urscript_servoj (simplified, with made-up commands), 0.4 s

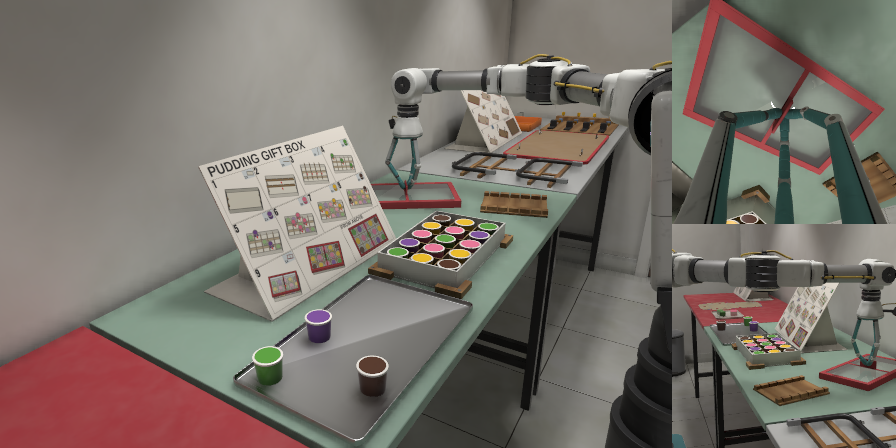R joints 101 54 -95 50 -87 88 -31, 680 -485 41, 0 0 -100, -88 -47 0, 0, tips 0 -9 199, 4 3 199, -4 3 199. Torso joints 233. Base. Camera 117 819 482, 49 -79 -37, -86 -52 -4
servoj([1.7629, 0.9365, -1.6614, 0.8786, -1.5194, 1.5362, -0.5443])
rq_move(255)
set_thumb([0.000, -0.009, 0.199])
set_index([0.004, 0.003, 0.199])
set_middle([-0.004, 0.003, 0.199])
set_torso([0.233])
set_base([0.000, 0.000, 0.0000])

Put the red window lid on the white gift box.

servoj([1.8651, 0.9721, -1.6438, 0.9656, -1.5336, 1.6492, -0.5145])
rq_move(217)
set_thumb([0.000, 0.012, 0.191])
set_index([-0.020, -0.012, 0.186])
set_middle([0.020, -0.012, 0.186])
